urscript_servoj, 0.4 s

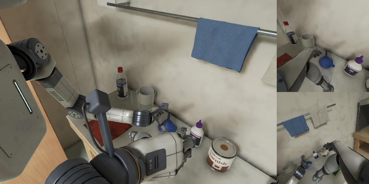R joints 35 37 -22 127 -121 69 -111, 437 -24 1356, 0 80 -59, 100 3 3, 96, tips 15 -12 123, 21 106 124, 4 106 125, -13 107 122, -28 104 102. L joints 12 12 -15 83 -33 -78 126, 501 304 1047, 57 8 -82, 12 -99 -2, 96, tips 15 18 120, 21 -112 120, 4 -112 122, -13 -113 118, -28 -109 99. Torso joints 860. Camera 408 -276 1659, -4 80 -59, 100 3 -2
servoj([0.6023, 0.6463, -0.3797, 2.2106, -2.1119, 1.2045, -1.9406]) # right
rq_move(0) # right
set_thumb([0.015, -0.012, 0.123]) # right
set_index([0.021, 0.106, 0.124]) # right
set_middle([0.004, 0.106, 0.125]) # right
set_ring([-0.013, 0.107, 0.122]) # right
set_little([-0.028, 0.104, 0.102]) # right
servoj([0.2122, 0.2170, -0.2646, 1.4559, -0.5826, -1.3682, 2.2003]) # left
rq_move(0) # left
set_thumb([0.015, 0.018, 0.120]) # left
set_index([0.021, -0.112, 0.120]) # left
set_middle([0.004, -0.112, 0.122]) # left
set_ring([-0.013, -0.113, 0.118]) # left
set_little([-0.028, -0.109, 0.099]) # left
set_torso([0.860])

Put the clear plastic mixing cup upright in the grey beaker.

servoj([0.6029, 0.6464, -0.3790, 2.2104, -2.1106, 1.2048, -1.9406]) # right
servoj([0.2385, 0.2259, -0.3704, 1.2956, -0.5957, -1.2765, 2.3684]) # left
set_index([0.021, -0.113, 0.120]) # left
set_middle([0.004, -0.113, 0.122]) # left
set_ring([-0.013, -0.113, 0.119]) # left
set_little([-0.028, -0.110, 0.098]) # left
